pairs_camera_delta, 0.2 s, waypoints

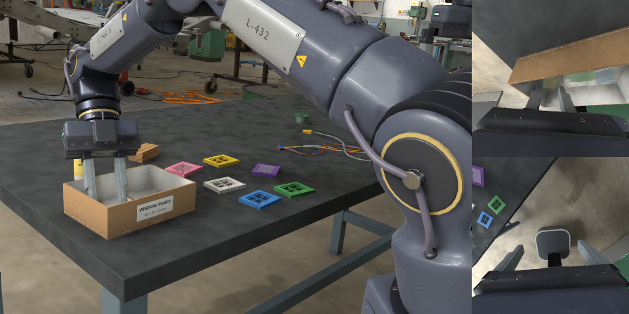R 359 -117 779, -8 95 29, 100 5 8, 110. L -195 64 731, 17 95 -26, 91 -5 41, 32. Camera 328, 8 -95 -29

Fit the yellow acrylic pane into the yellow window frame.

R: rotation rx=+0.1 ry=+0.0 rz=+0.1 | L: position x=-2 y=+4 z=+1 rotation rx=+0.1 ry=+0.0 rz=+0.1
